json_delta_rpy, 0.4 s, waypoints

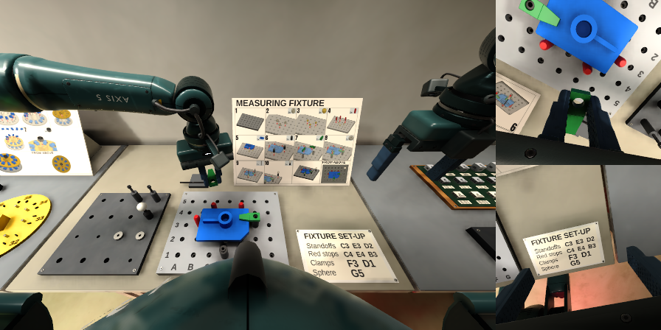R 332 -306 242, 0 0 -100, 0 -100 0, 110. L 393 92 154, 1 0 -100, -31 95 0, 21. Base. Head 0 44. Camera 111 0 478, 72 0 -69, 0 -100 0

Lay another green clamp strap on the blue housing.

{"right": {"position": {"x": 0.1, "y": 0.2, "z": 0.2}}, "left": {"position": {"x": -118.9, "y": -28.0, "z": -11.6}, "rotation": {"roll": -0.1, "pitch": 0.6, "yaw": -15.4}, "grip": 0.00}, "base": {"forward": -0.2, "left": 0.0, "turn_left": 0.0}}
